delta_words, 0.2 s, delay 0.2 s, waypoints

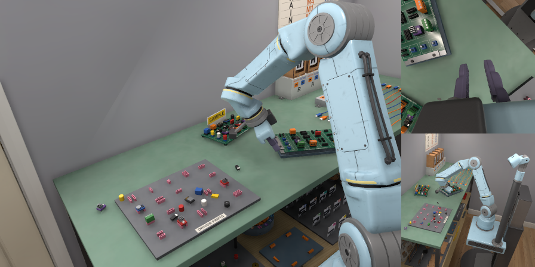R 179 482 818, 52 85 -1, -2 0 -100, 25. Base. Camera 577, -4 47 88, 100 8 0

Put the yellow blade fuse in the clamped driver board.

R left 54 near 44 tipnear 4 ccw 50 tipleft 9 B500501500
